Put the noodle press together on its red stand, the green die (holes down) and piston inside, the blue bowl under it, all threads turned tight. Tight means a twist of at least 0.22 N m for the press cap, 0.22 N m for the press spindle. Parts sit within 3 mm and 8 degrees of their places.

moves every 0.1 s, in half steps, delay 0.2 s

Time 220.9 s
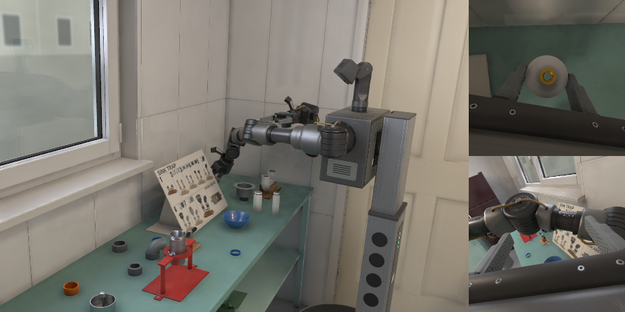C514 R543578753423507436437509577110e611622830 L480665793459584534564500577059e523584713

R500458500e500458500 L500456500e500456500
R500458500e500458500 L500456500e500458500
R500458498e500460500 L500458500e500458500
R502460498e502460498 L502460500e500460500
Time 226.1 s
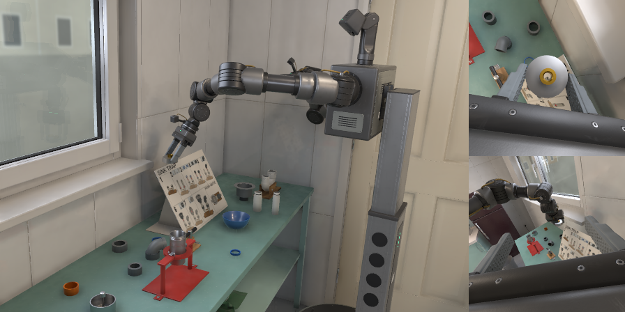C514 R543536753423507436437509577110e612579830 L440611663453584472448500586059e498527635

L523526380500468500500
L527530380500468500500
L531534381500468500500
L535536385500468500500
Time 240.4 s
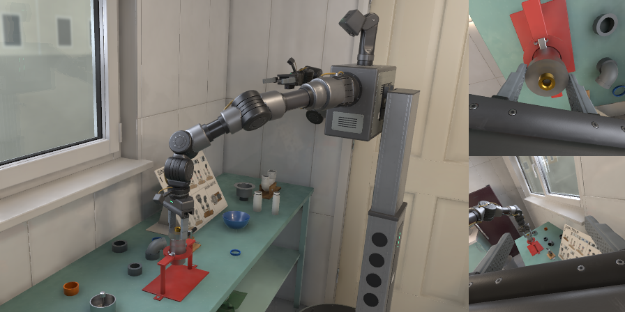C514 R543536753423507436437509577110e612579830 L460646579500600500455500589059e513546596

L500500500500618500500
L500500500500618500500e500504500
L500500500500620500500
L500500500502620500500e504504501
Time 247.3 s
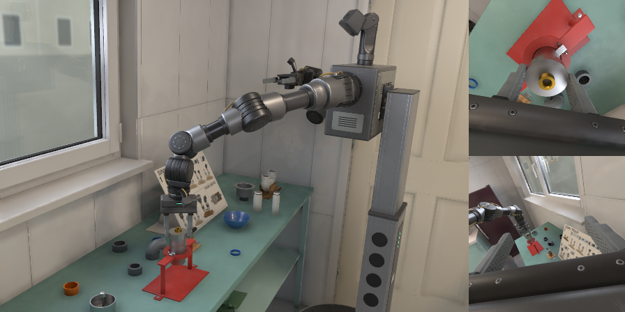C514 R543536753423507436437509577110e612579830 L460647579499600500401500514059e513546596

L500502500500620500500e500502500
L500502500500618500500
L500502500498618500500e500504502
L500502500500620500500
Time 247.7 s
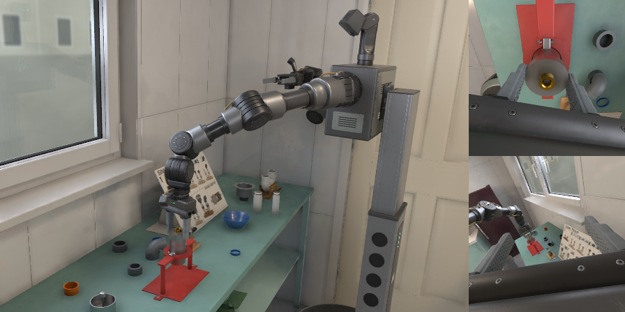C514 R543536753423507436437509577110e612579830 L460647579499600500435500576059e513546596

L500502500500620500500e502504500
L500502500500620500500
L500502500500618500500e500504502
L500500500500618500500
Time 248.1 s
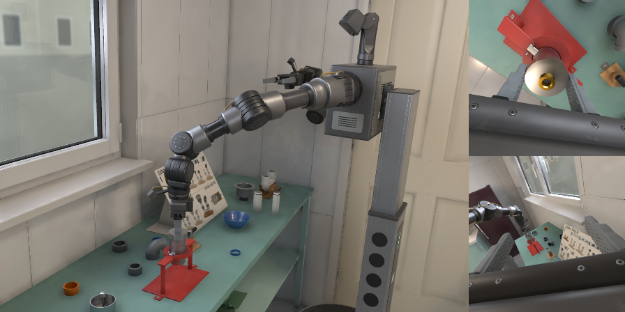C514 R543536753423507436437509577110e612580830 L460647579500600500511500599059e513546596

L500500500500620500500e502506502
L500500500500620500500
L500500500500618500500
L500500500500620502500
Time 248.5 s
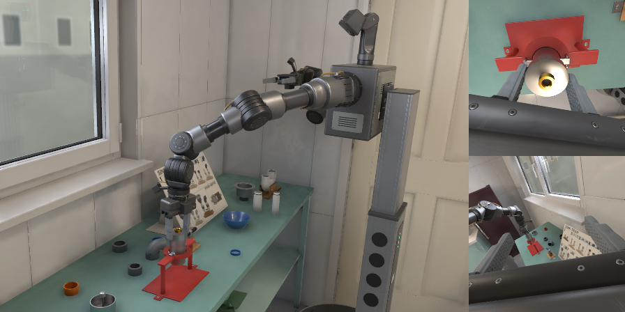C514 R543536753423507436437509577110e612579830 L460647579500600501580499560059e513547596

L500500500500616502500
L500500500500582500500
L500500500500538500500
L500500500500510500500
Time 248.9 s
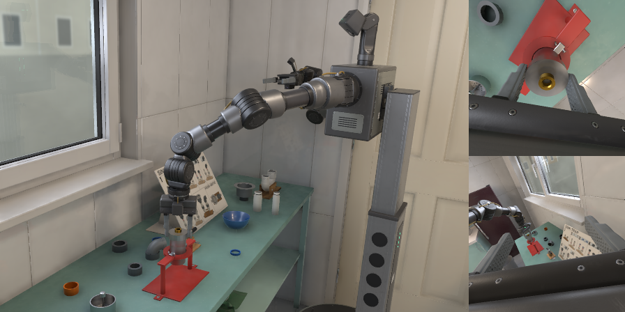C514 R543536753423507436437509577110e612579830 L460647579500600501598500480059e512544596

hold
hold
L500500500500500500512
hold
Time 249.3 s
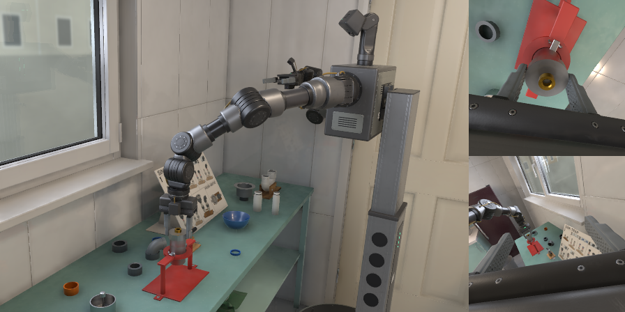C514 R543536753423507436437509577110e612579830 L460647579500600501597500476059e512544597

hold
hold
L500500500500482500500
L500500500500440500500
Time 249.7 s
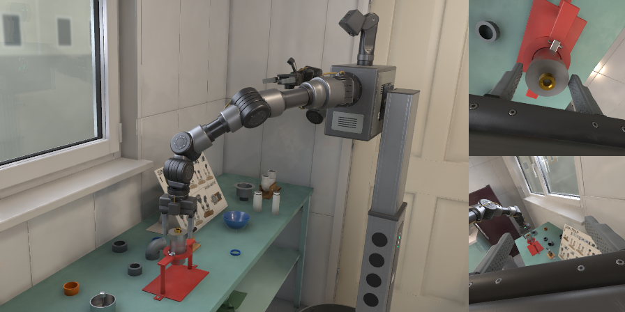C514 R543536753423507436437509577110e612579830 L460647579500600501597500476071e512544597

L500500500500400500500
L500500500500380500500
L500500500500378500500
L500500500500380500500
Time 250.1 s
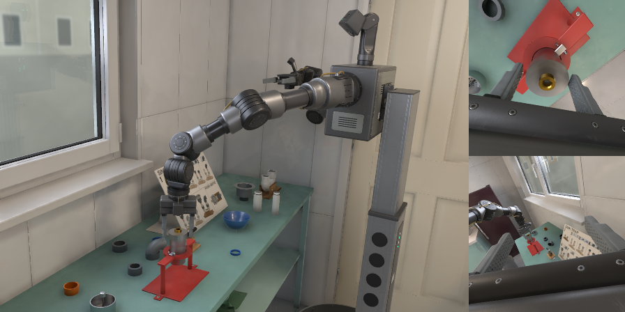C514 R543536753423507436437509577110e612579830 L459648579500600501591500542071e513546596

L502498498500380500500
L500498500498378500500
L500500500500378500500
L500500502500380500500
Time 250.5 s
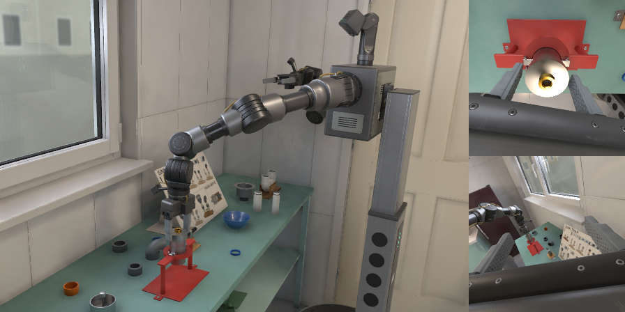C514 R543536753423507436437509577110e612579830 L459647579500600500530500595071e513549596

L500500498500378500500
L500500500500378500500
L502500500500378500500
L502500502500380500500
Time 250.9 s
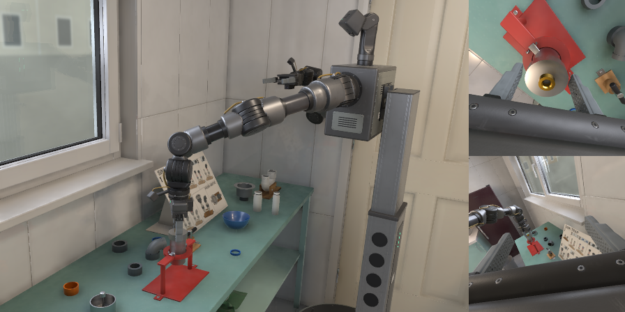C514 R543536753423507436437509577110e612579830 L459647578499600500459500591071e513553598

L500498500500380500500
L500500500500380500500
L502500500500378500500
L502500502500380498500e492504519
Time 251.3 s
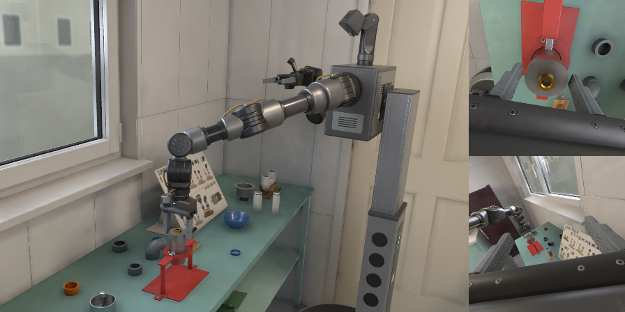C514 R543536753423507436437509577110e612579830 L460647579500600500402500521071e512555600

L502498500500380498500e492498513
L500498502500380500500e495500509
L500500500500380500500e500500502
L500500500500378500500e500500502
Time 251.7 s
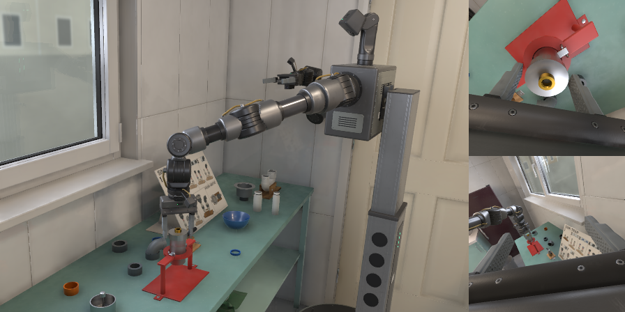C514 R543536753423507436437509577110e612579830 L460647579500600500413500451071e511556603

L500500500500380500500e500500500
L502500500500378500500e500500500
L502500500500380500500e500500500
L500498500500380500500e500500502
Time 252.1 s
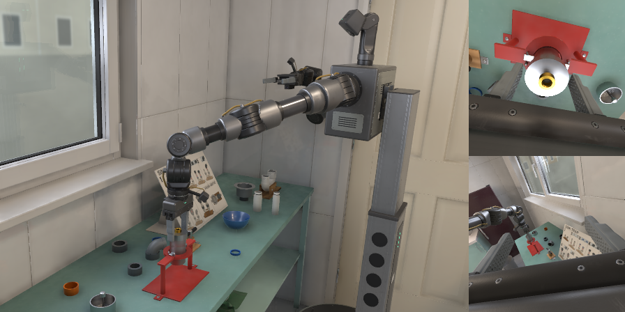C514 R543536753423507436437509577110e612579830 L460648579500600500478500402071e511556603

L500500500500378500500e500502502
L500500500500378500500e500500500
L500500500500396500500e500500498
L500498500500438500500
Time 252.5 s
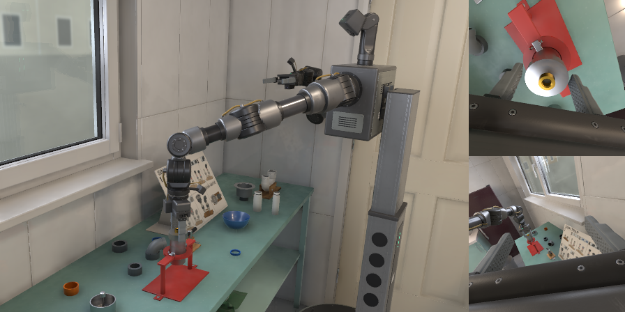C514 R543536753423507436437509577110e612579830 L460648579500600500565500424071e511556603

L502498500500478500500
hold
L502500498500500500460
L500500500500500500460
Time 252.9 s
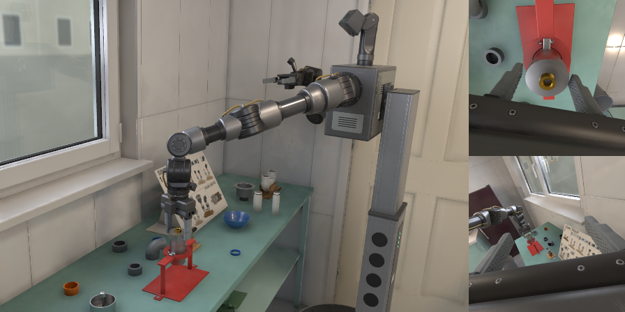C514 R543536753423507436437509577110e612579830 L460647579500600500578500437071e511556602

L498500502500500500460
L500500502500500500460
L500500500500502500490
L500500500500500500490
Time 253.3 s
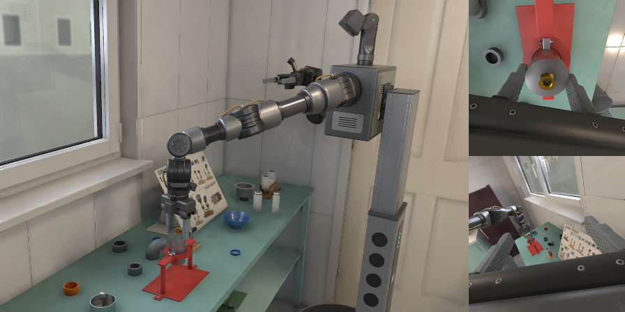C514 R543536753423507436437509577110e612579830 L460647579501600500578500437059e511556603

L500500500500516500490
L500500500500558500500
L500500500500596500500
L500500500500614500500
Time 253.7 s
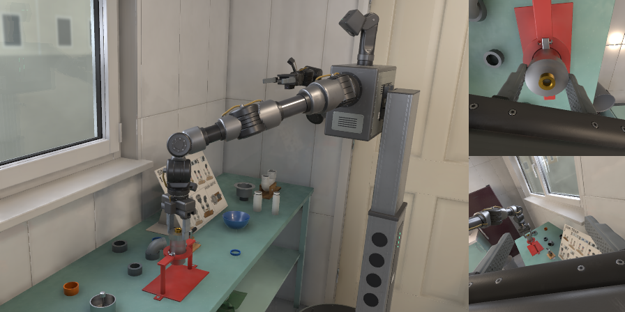C514 R543536753423507436437509577110e612579830 L460647579501600500560500420059e511556603

L500500500500616500500
L500500500500616500500
L500500500500616500500
L500500500500616500500e502480488
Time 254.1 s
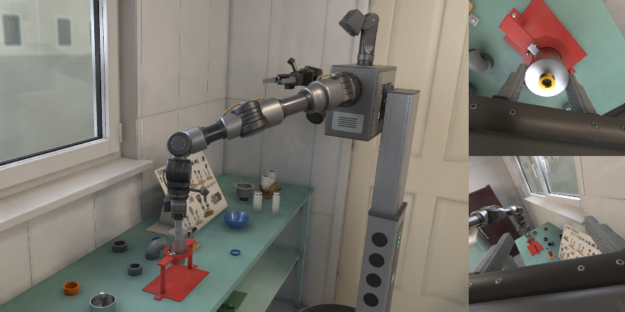C514 R543536753423507436437509577110e612579830 L460648579500600499485500401059e513553599

L500500498500616500500
L500500498500614500500
L500500498500616500500
L500500500500616498500
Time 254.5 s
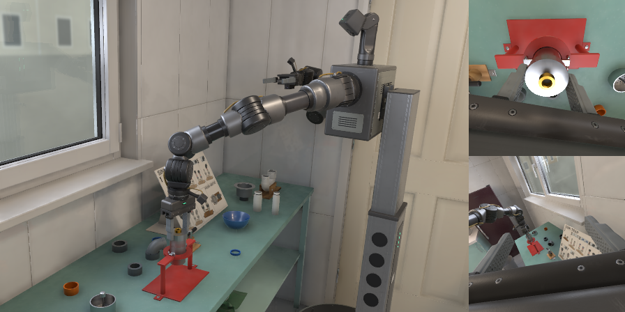C514 R543536753423507436437509577110e612579830 L460648579500600500425500434059e513549597

L500500500500616498500
L500500500500616500500
L500500500500616500500e502498498
L500500500500616500500
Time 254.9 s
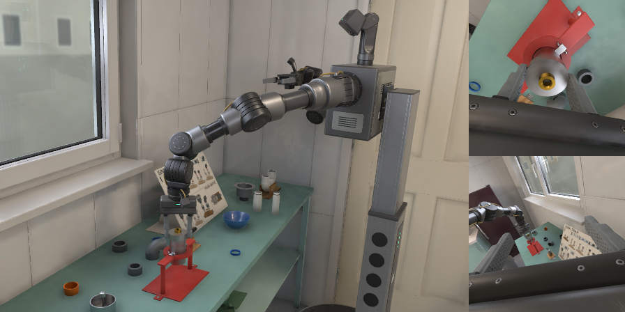C514 R543536753423507436437509577110e612579830 L460648579500600500402500518059e513547597

L500500498500614500500e502506500
L500500500500616500500
L500500500500604500500
L500500500500578500500e502498500
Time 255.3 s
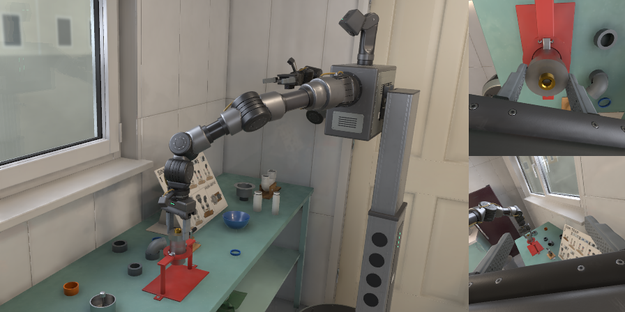C514 R543536753423507436437509577110e612579830 L460648579500600500443500582059e513547597

L500500500500552502500
L500500500500538502500
L500500500500536500500
L500500500500536500500e500504502
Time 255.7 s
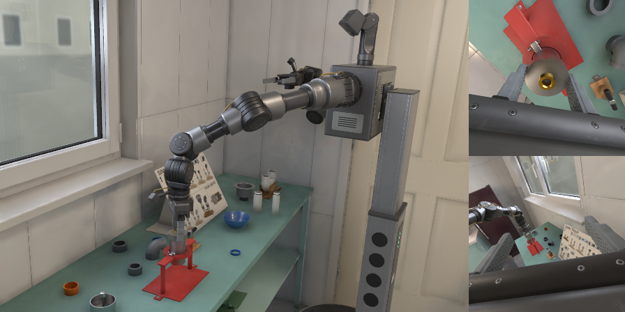C514 R543536753423507436437509577110e612579830 L460648579499600500476500597059e513546596

L500500500500536500500
L500500500500536500500
L500500500500534500500
L500500500500526500500
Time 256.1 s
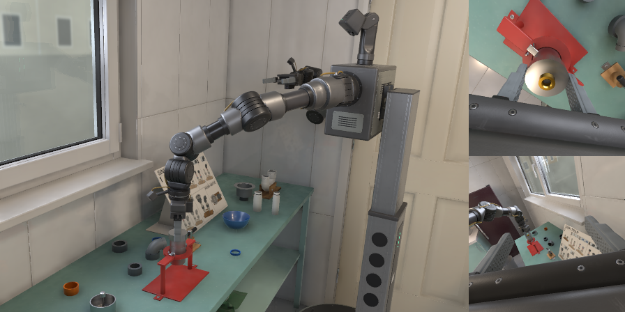C514 R543536753423507436437509577110e612579830 L460648579500600500500500600058e513547596

L500500500500518500500
L500500500500516500500
L500500500500516500500
L500500500500496500500
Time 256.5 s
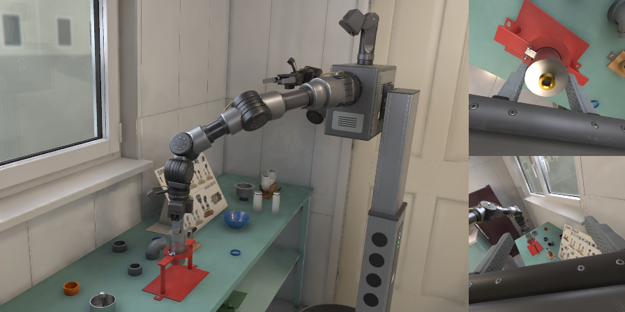C514 R543536753423507436437509577110e612579830 L460648579500600500512500599058e513546596

hold
hold
hold
hold
